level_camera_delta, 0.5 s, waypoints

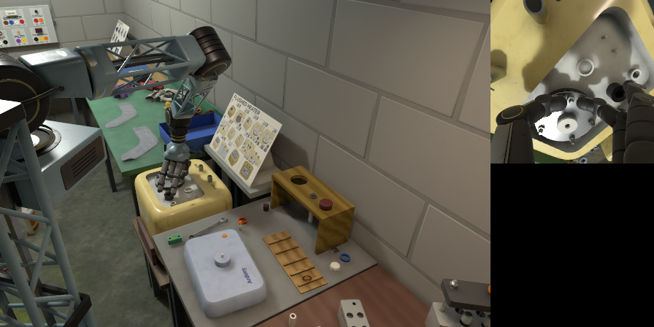R -275 851 1265, -5 99 -13, -35 -14 -93, 15, tips 0 -21 159, 30 99 175, 0 17 161, -30 99 175. Camera 878, 0 52 85, 100 0 0

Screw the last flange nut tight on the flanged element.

R500501500500475500485t500507497i500524483m500489496r500524484
